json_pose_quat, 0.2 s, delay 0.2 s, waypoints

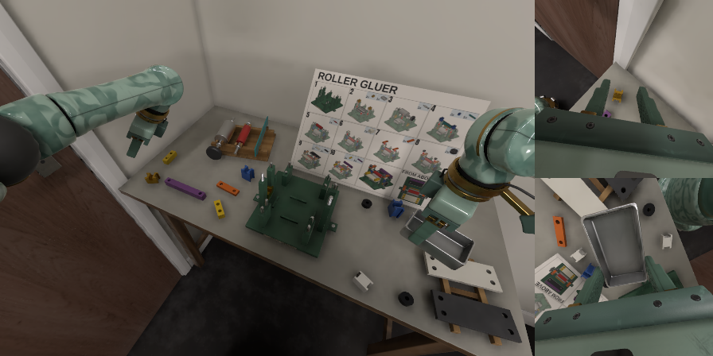R 382 -305 150, -1 0 -100, -69 72 1, 63. L 626 352 143, -4 62 -79, 100 7 1, 43. Base. Head 0 49. Camera 167 0 535, 66 0 -75, 0 -100 0
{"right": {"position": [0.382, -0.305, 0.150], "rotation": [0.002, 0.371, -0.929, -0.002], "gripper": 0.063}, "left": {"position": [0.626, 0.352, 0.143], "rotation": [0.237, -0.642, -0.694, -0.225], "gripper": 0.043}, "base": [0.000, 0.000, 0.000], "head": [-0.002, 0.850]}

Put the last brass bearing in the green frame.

{"right": {"position": [0.391, -0.275, 0.162], "rotation": [0.003, 0.481, -0.876, -0.004], "gripper": 0.053}, "left": {"position": [0.626, 0.353, 0.144], "rotation": [0.237, -0.644, -0.692, -0.224]}, "base": [0.000, 0.000, -0.001], "head": [-0.014, 0.851]}
